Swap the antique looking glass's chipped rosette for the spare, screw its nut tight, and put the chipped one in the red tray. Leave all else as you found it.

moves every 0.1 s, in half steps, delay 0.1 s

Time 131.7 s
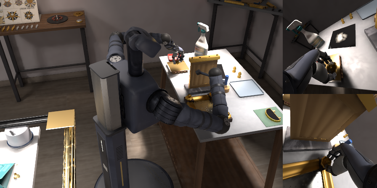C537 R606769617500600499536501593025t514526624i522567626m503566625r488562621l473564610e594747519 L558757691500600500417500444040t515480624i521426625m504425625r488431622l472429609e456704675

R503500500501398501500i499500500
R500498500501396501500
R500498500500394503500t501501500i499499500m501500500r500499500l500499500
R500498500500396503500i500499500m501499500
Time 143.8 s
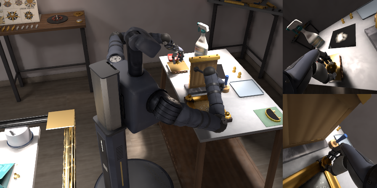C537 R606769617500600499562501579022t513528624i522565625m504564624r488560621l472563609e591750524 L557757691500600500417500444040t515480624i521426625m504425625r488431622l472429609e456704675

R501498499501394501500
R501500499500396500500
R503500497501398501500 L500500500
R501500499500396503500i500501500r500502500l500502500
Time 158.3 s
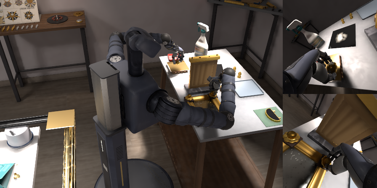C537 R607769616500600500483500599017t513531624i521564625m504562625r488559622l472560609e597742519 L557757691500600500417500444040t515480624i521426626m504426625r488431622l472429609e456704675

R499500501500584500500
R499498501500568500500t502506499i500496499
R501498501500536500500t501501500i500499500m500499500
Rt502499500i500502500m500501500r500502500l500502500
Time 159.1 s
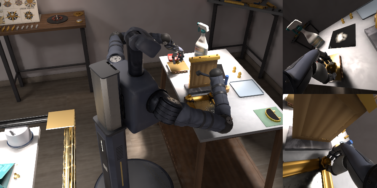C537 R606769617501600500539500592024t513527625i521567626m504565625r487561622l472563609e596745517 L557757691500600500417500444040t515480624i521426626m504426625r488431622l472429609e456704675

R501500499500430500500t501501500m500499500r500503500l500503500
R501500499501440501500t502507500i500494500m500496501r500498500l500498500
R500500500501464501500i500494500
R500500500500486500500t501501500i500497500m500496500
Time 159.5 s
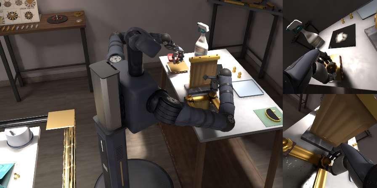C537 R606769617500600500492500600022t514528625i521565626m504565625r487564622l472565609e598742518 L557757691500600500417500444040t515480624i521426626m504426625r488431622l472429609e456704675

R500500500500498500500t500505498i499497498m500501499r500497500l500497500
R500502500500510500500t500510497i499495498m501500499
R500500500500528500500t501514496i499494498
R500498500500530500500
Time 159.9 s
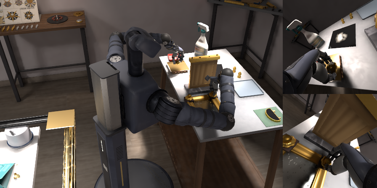C537 R606769617500600500489500599019t515529624i521564625m504563625r487559622l472561609e598742518 L557757691500600500417500444040t515480624i521426626m504426625r488431622l472429609e456704675

R500498500500516500500i500493498m500498499
hold
hold
R500498500500504500500t502510498i499494499m500499500
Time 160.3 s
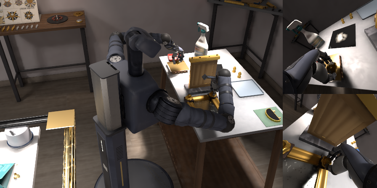C537 R606769616500600500503500600018t514530624i521564625m504562625r487559622l472561609e597742517 L557757691500600500417500444040t515480624i521426626m504426625r488431622l472429609e456704675

R500498500500506500500t503514496i499492498m500498500
R499498501500508500500t503518495i499490497m500497499
R500500500499512499500t504518494
R500498500500528500500t504520493i499488496m500496498r500499500l500499500
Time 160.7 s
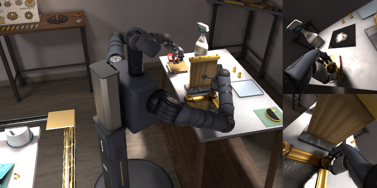C537 R606769616499600500507500600017t513531624i521564626m504562625r487559622l472561609e597743517 L557757691500600500417500444040t515480624i521426626m504426625r488431622l472429609e456704675

R501498501500546500500t505522492i499487496m500495498
R501498501501554499500t505519494i499488497m500496499
R500498503500556497500t507522493i499487496m500495499r500499500
R501498501499556499500t509524491i499486495m500494498
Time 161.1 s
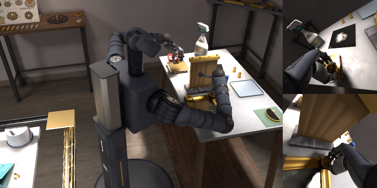C537 R606769616500600500535500593015t510532624i521563625m504562625r487558622l472560609e596745517 L557757691500600500417500444040t515480624i521426626m504426625r488431622l472429609e456704675

R500498500500556500500t510526491
R500498500500556500500
R500498500500552500500t512525491e489500534
R501498501499534499500
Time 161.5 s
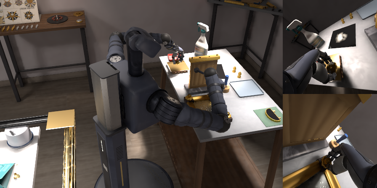C537 R606769616500600501570500571014t508533624i522562625m504561625r487557622l472560609e594747522 L557757691500600500417500444040t515480624i521426626m504426625r488431622l472429609e456704675

Rt515524491i498485495
hold
Rt516525491
Rt513519494i498489496m501496498 L500500503
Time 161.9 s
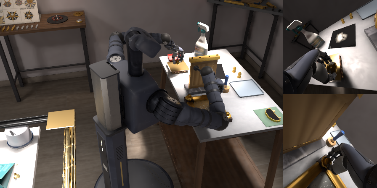C537 R606769616500600500580500560013t508533623i522562625m504561625r488557622l472560609e593747524 L557757691500600500417500444040t515480624i521426626m504426625r488431622l472429609e456704675

R501498501500498500500t504507499i499496499m500499500 L499500518
R501498501500494500500t500499500i500501500m500501500r500501500l500501500 L500500537500498500500
R501498501499494501500t500498500i500502500m500502500r500503500l500503500 L499500561
R500498500499496501500t501497500i500504500m500504500r500504500l500504500 L499500581500498500500e514496500
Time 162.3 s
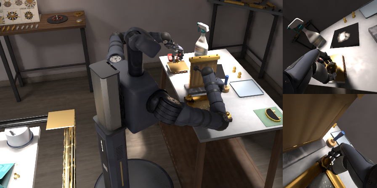C537 R606769617500600500578500563017t507531624i523563626m504561625r487558622l472560609e593747524 L557757697500600500417500444040t515480624i521426626m504426625r488431622l472429609e457704675

R500500500500496500500t501497500i500504500m500505500r500505500l500505500 L497500593500496500500e520494500
R500498500500496500500t503496500r500507500l500507500 L497498599
R500486497500494500500t506490500i499508500m500509500r500512500l500512500 L499498600501496499500
R499470496500488500500t506497500i499502499m500503500r500506500l500506500 L497502599501496499500t502485498m500505499
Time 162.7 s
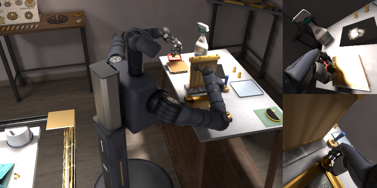C537 R606768617500600500576500565026t509526624i523568626m504567625r487565622l472567609e593746524 L557757718500600499419499442040t515480624i521426626m504426625r488431622l472429609e462704675

R493454490500480500500t504493500i499506499m500507500r500509500l500508500 L496518589
R489442483499474499500t502497500i499504500 L497532574503496500500
R486446477500470500500 L499544549
R483456475500468500500t501499500 L500548525
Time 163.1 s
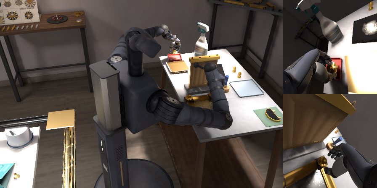C537 R605758614501600500564500577040t514519624i521574625m504574625r487575622l472577609e596743522 L557762736500600500420500440040t516480625i521426626m504426625r488431622l472429609e472708674

R479464470499470501500 L501540510
R477466469499474501500 L500528503500500500500
R482472473500478500500e511486475 L499516501
R486476477500480500500 L500504500
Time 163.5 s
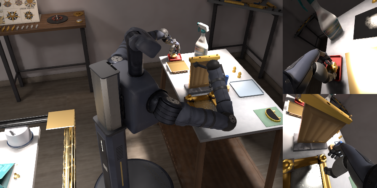C537 R600750608501600500546500589041t515519624i521575625m504575625r487576622l472577609e599740516 L556770738500600500420500440040t516480625i521426626m504426625r488431622l472429609e476712673

R489482483499486501500
R492488489500490503500
R496494493
hold
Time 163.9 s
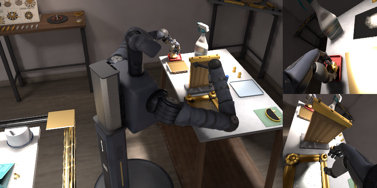C537 R598746604500600500537500593041t515519624i521575625m504575625r487576622l472577609e600738512 L557770738500600500420500440040t516480625i521426626m504426625r488431622l472429609e477713673

hold
hold
L503512500t500485497
L506524500
L506528500
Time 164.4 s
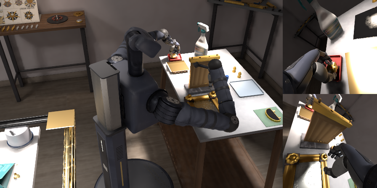C537 R598746604500600500537500593041t515519624i521575625m504575625r487576622l472577609e601738512 L557771738500600500420500440040t516480625i521426626m504426625r488431622l472429609e477713673

L501522501
L500518500
L500512500
L500506500
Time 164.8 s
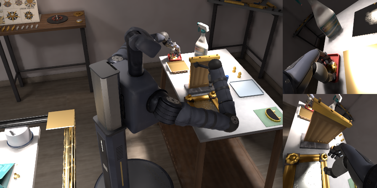C537 R598747604500600500537500593041t515519624i521575625m504575625r487576622l472577609e600738513 L557776738500600500420500440040t515480625i521426626m504425625r488431622l472429609e479716673

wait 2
Lt501489498i500507499m500504499
Lt500496500i500502500m500501500
Lt500501500i500499500m500499500r500499500l500499500
Lt500502500i500498500m500498500r500497500l500497500
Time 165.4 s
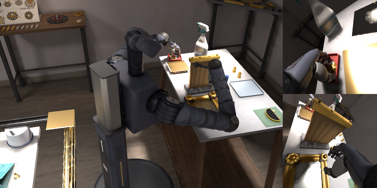C537 R598747604500600500537500593041t515519624i521575625m504575625r487576622l472577609e600738513 L557777738500600500420500440040t515481625i521426626m504425625r488431622l472429609e479716672

Lt500503500i500497500m500497500r500496500l500496500
Li500497500m500497500
Li500498500m500499500r500498500l500498500
Lm500501500
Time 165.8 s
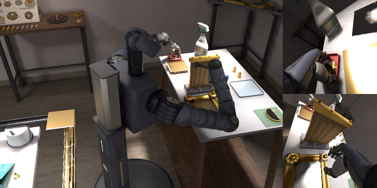C537 R598747604500600500537500593041t515519624i521575625m504575625r487576622l472577609e600738513 L557777738500600500420500440047t515484625i521422626m504422625r488428622l472426609e479716672

hold
L500498500
L500494500
L500480500t500501500r500497500l500497500
L499462499r500495500l500495500
L499440496i500501500m500499500e482464504
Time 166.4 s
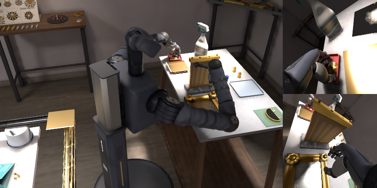C537 R598747604500600500537500593041t515519624i521575625m504575625r487576622l472577609e600738513 L557774739500600500420500440047t515485625i521422626m504423625r488425622l472423609e478714673

L496424490t500500499
L486422477t500499500
L477432466
L476446465
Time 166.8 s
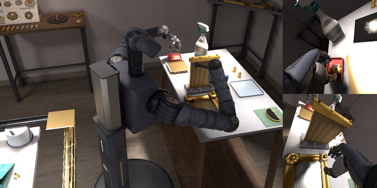C537 R598747604500600500537500593041t515519624i521575625m504575625r487576622l472577609e601738513 L556760736500600500420500440047t515484624i521422626m504422625r488422622l472420609e473707674

L479458467
L484470476
L489478483
L494488492
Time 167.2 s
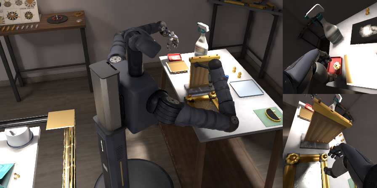C537 R598746604500600500537500593041t515519624i521575625m504575625r487576622l472577609e601738513 L551751729500600500420500440047t515484625i521423626m504422625r488422622l472420609e462703675

L499498496
hold
hold
hold
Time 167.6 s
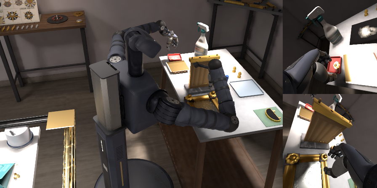C537 R598747604500600500537500593041t515519624i521575625m504575625r487576622l472577609e601738513 L551749728500600500420500440047t515484625i521423626m504422625r488422622l472420609e461703675

hold
hold
hold
hold
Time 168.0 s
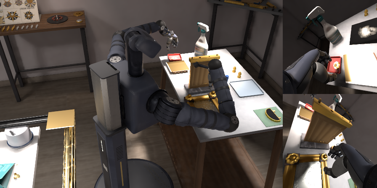C537 R598747604500600500537500593041t515519624i521575625m504575625r487576622l472577609e601738513 L551749728500600500420500440047t515484625i521423626m504422625r488422622l472420609e461703675

hold
hold
hold
hold
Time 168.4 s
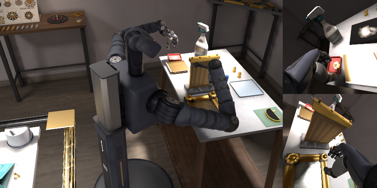C537 R598747604500600500537500593041t515519624i521575625m504575625r487576622l472577609e601738513 L551749728500600500420500440047t515484625i521423626m504422625r488422622l472420609e461703675

done
